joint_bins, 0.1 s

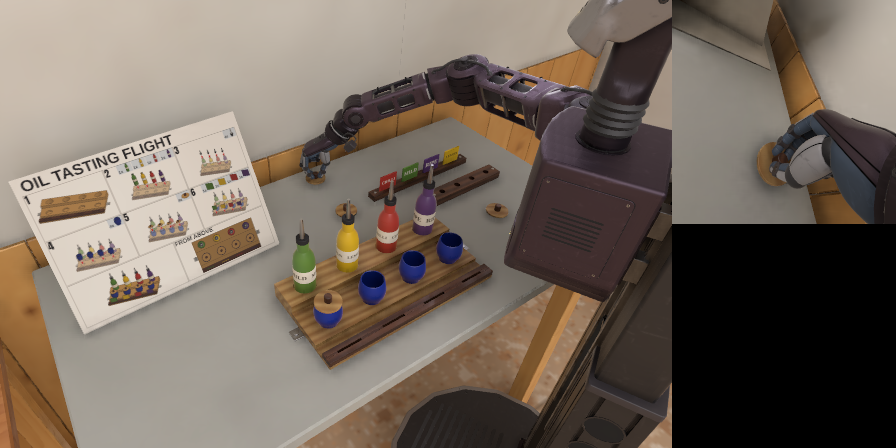R joints 83 37 -108 64 93 -30 2, 642 -188 23, 0 0 -100, 90 44 0, 7, tips 13 30 103, 20 48 104, 4 51 104, -8 34 53, -18 33 48. Torso joints 670. Base. Camera 62 672 766, 39 -64 -66, -86 -52 0

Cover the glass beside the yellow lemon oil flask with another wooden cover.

130 129 128 129 128 127 129 0 128 128 128 128 128 128 128 128 128 128 128 127 128 128 127 128 128 128 128
